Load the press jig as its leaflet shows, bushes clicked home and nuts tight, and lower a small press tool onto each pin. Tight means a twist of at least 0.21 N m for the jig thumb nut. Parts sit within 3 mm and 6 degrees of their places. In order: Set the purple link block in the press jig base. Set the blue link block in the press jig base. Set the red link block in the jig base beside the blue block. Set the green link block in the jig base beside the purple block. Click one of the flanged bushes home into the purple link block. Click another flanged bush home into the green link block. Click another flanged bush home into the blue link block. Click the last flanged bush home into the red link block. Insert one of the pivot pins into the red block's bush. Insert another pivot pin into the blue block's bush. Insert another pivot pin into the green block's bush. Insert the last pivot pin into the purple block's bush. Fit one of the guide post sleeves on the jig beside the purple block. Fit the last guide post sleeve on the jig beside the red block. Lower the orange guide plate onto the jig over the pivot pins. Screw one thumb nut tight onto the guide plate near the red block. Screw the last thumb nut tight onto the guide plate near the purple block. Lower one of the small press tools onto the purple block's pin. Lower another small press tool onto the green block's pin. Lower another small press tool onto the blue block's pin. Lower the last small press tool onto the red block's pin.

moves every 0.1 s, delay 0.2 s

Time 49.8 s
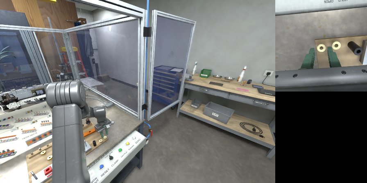C525 R436667399500600500433500425030e438543334

R500508499
R500504498
R500501498
hold
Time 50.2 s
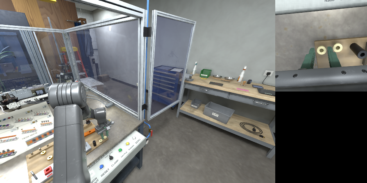C525 R436671399500600500433500425030e438544335

R500499499500500500482
hold
hold
hold
hold
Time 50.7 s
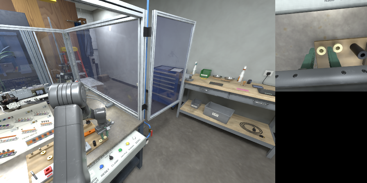C525 R436671399500600500433500425022e438544335

hold
R500493498
R499485498
R495473494
R490465490
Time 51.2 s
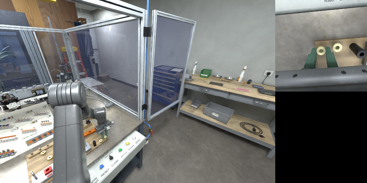C525 R436668399500600500433500425022e438543334

R482462483
R475465476
R468472471
R465479468
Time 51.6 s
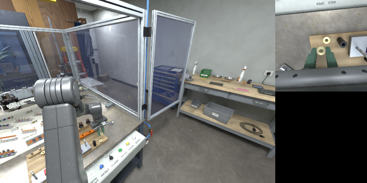C525 R429653392500600501433501425022e437534322

R463486467
R463490466
R462495465
R462500465
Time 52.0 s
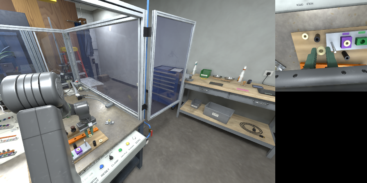C525 R413647379500600501433501425022e433529310

R462507465
R464512467
R469520472
R476524478
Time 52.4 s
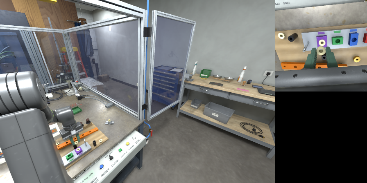C525 R397649365500600501433501425022e427528303

R486522487
R494515494
R499508498
hold
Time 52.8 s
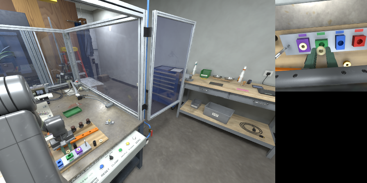C525 R390658359500600500433500425022e420531304

hold
hold
R501503499
R501507499
R501508499
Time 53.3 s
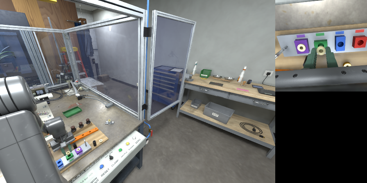C525 R390659358500600500433500425022e420531305

R501506500
R501506499
R501507499
R500507499
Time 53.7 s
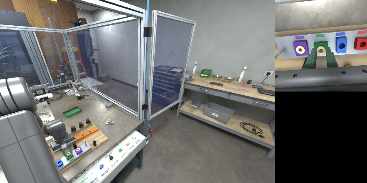C525 R390663358500600500433500425022e418533307

R500507500
R501506499
R501506499
R501506499
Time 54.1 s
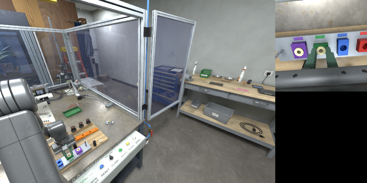C525 R390665359500600500433500425022e417534308

hold
R501503499
R501499499
R501497499
R501495499
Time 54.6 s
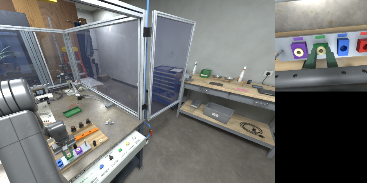C525 R390665359500600500433500425022e417534308

R500495499
hold
hold
R501499500
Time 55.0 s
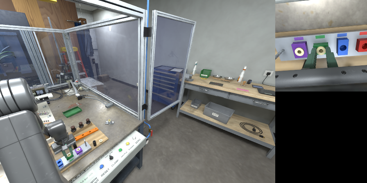C525 R390664358500600500433500425022e418533307

hold
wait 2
R500501499
R500502499
R501503499
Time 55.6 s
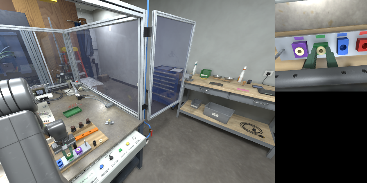C525 R390664358500600500433500425022e418533307

R501502499500500500515
R501501499500500500511
hold
hold
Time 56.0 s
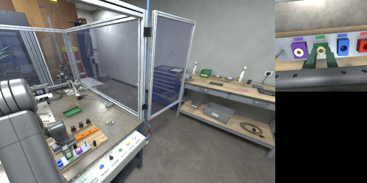C525 R390665358500600500433500425022e417534308

hold
R500493499
R501485500
R505472502
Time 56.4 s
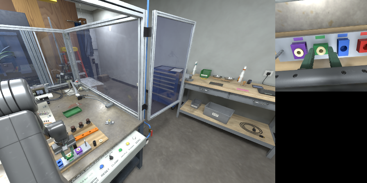C525 R390665358500600500433500425033e417533307

R510464507
R522468517
R534479526
R540489532
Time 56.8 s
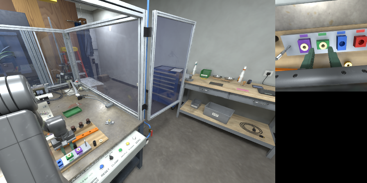C525 R393653361500600500433500425033e425528303

R541495533500500500505
R542501533
R542506533
R540512532500500499497
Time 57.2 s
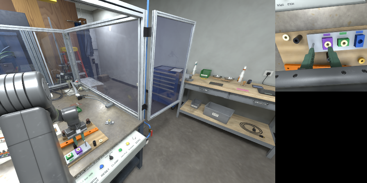C525 R410649374499600500433499425035e432529310

R537519529
R529527523
R521532516
R511528507501500500500
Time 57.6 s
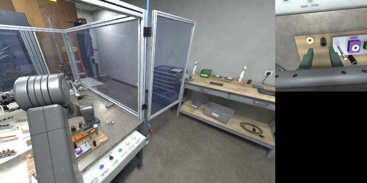C525 R426656388500600499433499425038e436535322

R503519501
R500508498
hold
R500499499
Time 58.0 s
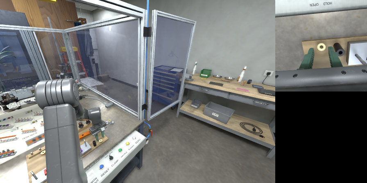C525 R430667391500600500433500425035e436539328

hold
R500500499
R500503499
R500507499
R500509499
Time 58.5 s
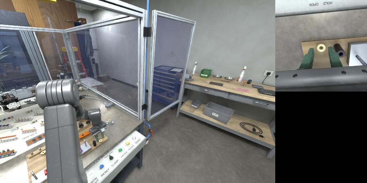C525 R430667391500600500433500425035e435540329

R500508498
R500504498
R500501499
hold
